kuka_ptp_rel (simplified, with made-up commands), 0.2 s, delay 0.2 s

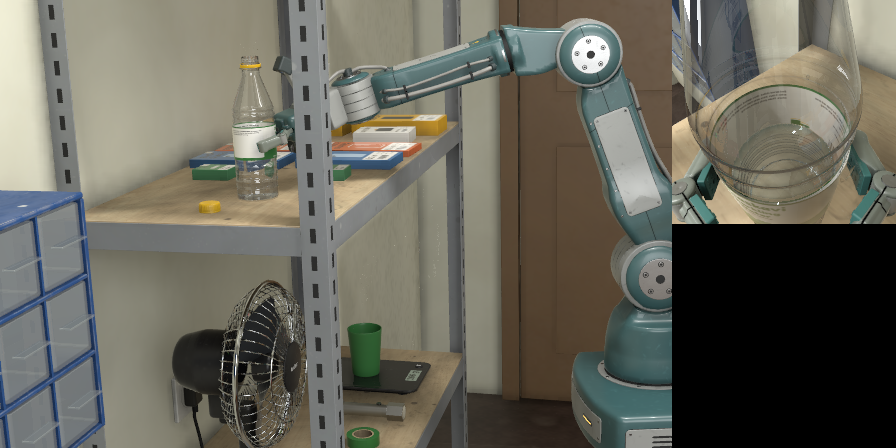R joints 3 11 94 -94 -33 -95, 650 72 615, 83 49 -26, 51 -86 0, 70. Camera 497 1683 862, 2 -97 -23, -100 -1 -4

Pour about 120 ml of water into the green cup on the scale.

PTP_REL {A1 1.47, A2 -3.12, A3 1.85, A4 -3.90, A5 -1.43, A6 3.50}
